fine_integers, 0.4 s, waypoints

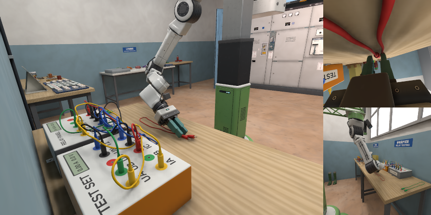R 608 258 23, -13 81 -57, -99 -16 0, 18. Base. Camera 1010 742 335, -52 -80 -31, -83 56 -6
60791,25837,2283,-17854,15221,9407,1850,0,0,0

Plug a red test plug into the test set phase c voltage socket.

60787,25903,2281,-17862,15218,9384,49,23,14,-1
